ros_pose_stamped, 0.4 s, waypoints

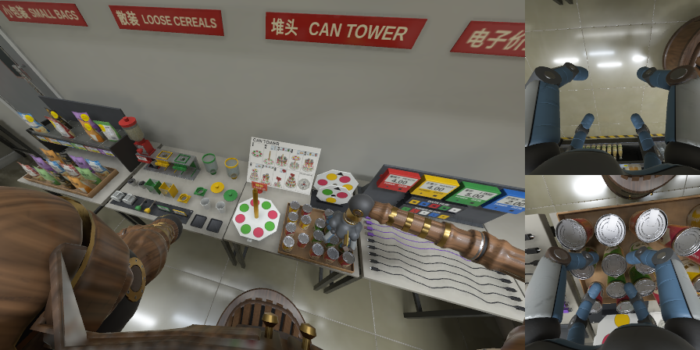R 500 -250 109, 0 0 -100, 80 60 0, 73, tips 0 -47 179, 46 0 179, 0 46 179, -46 0 179. L 79 782 27, 0 0 -100, 64 -77 0, 120, tips 0 70 179, 69 0 179, 0 -69 179, -69 0 179. Base. Camera 110 19 934, 63 15 -76, 23 -97 0
right_pose: {position: {x: 0.4997, y: -0.2496, z: 0.1094}, orientation: {x: -0.446, y: -0.895, z: 0.001, w: 0.001}}
right_gripper: {position: 0.0732}
right_thumb: {thumb_x: 0.0000, thumb_y: -0.0465, thumb_z: 0.1789}
right_index: {index_x: 0.0460, index_y: -0.0002, index_z: 0.1788}
right_middle: {middle_x: 0.0002, middle_y: 0.0463, middle_z: 0.1792}
right_ring: {ring_x: -0.0459, ring_y: 0.0004, ring_z: 0.1789}
left_pose: {position: {x: 0.0794, y: 0.7816, z: 0.0269}, orientation: {x: 0.940, y: 0.342, z: -0.002, w: 0.001}}
left_gripper: {position: 0.1200}
left_thumb: {thumb_x: 0.0000, thumb_y: 0.0702, thumb_z: 0.1791}
left_index: {index_x: 0.0694, index_y: 0.0000, index_z: 0.1790}
left_middle: {middle_x: 0.0000, middle_y: -0.0694, middle_z: 0.1791}
left_ring: {ring_x: -0.0694, ring_y: 0.0000, ring_z: 0.1790}
base: {forward: 0.0000, left: 0.0000, turn_left: 0.000}

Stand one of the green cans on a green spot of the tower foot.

right_pose: {position: {x: 0.4959, y: -0.2461, z: 0.1068}, orientation: {x: -0.447, y: -0.895, z: 0.001, w: 0.001}}
right_gripper: {position: 0.0733}
right_thumb: {thumb_x: 0.0000, thumb_y: -0.0466, thumb_z: 0.1789}
right_index: {index_x: 0.0461, index_y: -0.0001, index_z: 0.1787}
right_middle: {middle_x: 0.0006, middle_y: 0.0457, middle_z: 0.1792}
right_ring: {ring_x: -0.0455, ring_y: 0.0005, ring_z: 0.1789}
left_pose: {position: {x: 0.0794, y: 0.7815, z: 0.0271}, orientation: {x: 0.940, y: 0.342, z: -0.002, w: 0.001}}
left_gripper: {position: 0.1206}
left_thumb: {thumb_x: 0.0000, thumb_y: 0.0700, thumb_z: 0.1791}
left_index: {index_x: 0.0698, index_y: 0.0000, index_z: 0.1791}
left_middle: {middle_x: 0.0000, middle_y: -0.0698, middle_z: 0.1791}
left_ring: {ring_x: -0.0698, ring_y: 0.0000, ring_z: 0.1791}
base: {forward: -0.0001, left: 0.0000, turn_left: 0.000}
